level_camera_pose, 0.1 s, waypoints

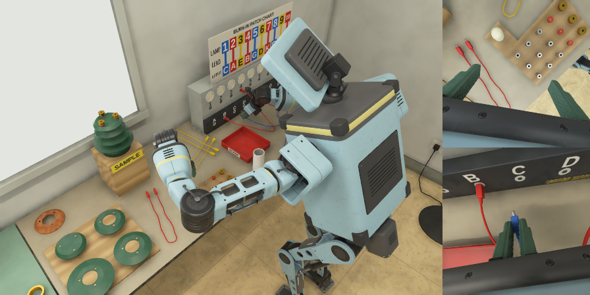R 89 1096 1425, -40 85 34, 65 0 76, 11. L -196 956 900, 7 97 22, 96 -1 -27, 110. Base. Camera 1163, -2 68 73, 100 3 0
R522774606460585534565500576011 L451739475507597522596499473110 B500500500

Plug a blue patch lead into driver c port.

R519777611464585538572500569000 L451739475506597522596500473110
